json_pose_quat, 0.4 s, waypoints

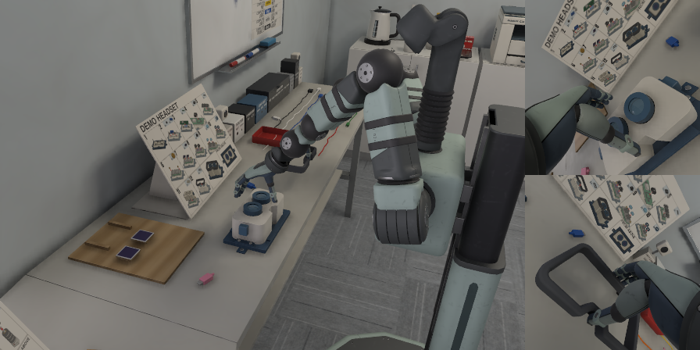R 453 -299 75, 0 1 -100, 100 3 0, 73, tips 12 -4 104, 18 82 105, 3 82 105, -11 82 102. L 452 41 104, 1 2 -100, -100 0 -1, 81, tips 13 10 103, 18 -89 104, 3 -89 105, -11 -90 102. Base. Camera 46 1076 752, 31 -83 -47, -93 -37 3
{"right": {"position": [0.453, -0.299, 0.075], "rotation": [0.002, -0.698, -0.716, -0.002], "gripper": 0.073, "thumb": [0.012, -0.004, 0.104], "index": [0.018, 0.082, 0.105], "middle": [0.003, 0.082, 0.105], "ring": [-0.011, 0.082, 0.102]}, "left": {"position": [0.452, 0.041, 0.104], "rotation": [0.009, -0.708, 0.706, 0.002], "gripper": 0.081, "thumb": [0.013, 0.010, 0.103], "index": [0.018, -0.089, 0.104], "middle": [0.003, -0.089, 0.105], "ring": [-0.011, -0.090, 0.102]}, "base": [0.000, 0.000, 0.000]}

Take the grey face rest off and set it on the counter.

{"right": {"position": [0.453, -0.300, 0.024], "rotation": [0.000, -0.704, -0.711, -0.002], "gripper": 0.058, "thumb": [0.012, 0.015, 0.105], "index": [0.018, 0.072, 0.106], "middle": [0.003, 0.076, 0.105], "ring": [-0.010, 0.078, 0.103]}, "left": {"rotation": [0.010, -0.708, 0.706, 0.003]}, "base": [0.001, 0.001, -0.001]}
